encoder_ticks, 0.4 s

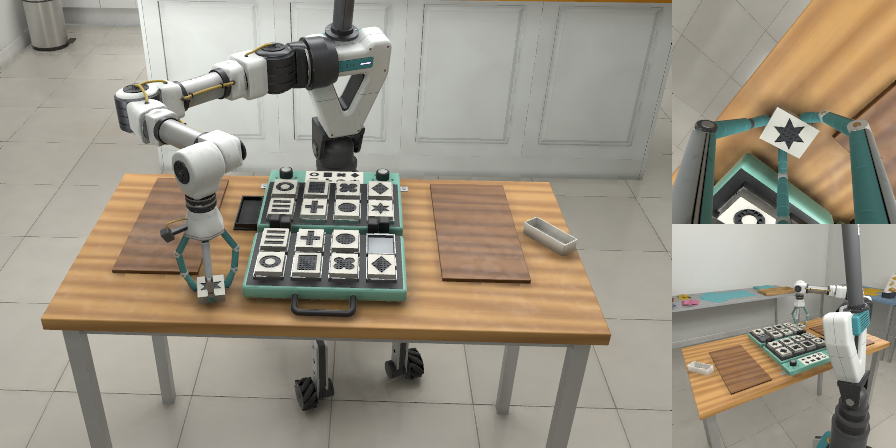R joints 102 74 -87 98 90 -93 -145, 588 -513 16, 0 0 -100, -98 19 0, 55, tips 0 -31 198, 32 16 199, -32 16 199. Torso joints 199. Base. Camera 1865 -729 976, -79 31 -53, 36 93 0
3211,2887,1062,3160,3076,985,396,55,0,-31,198,32,16,199,-32,16,199,199,0,0,2048

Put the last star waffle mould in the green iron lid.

3279,2855,1096,3187,3119,892,491,40,0,-21,196,11,8,194,-10,8,194,198,0,0,2048
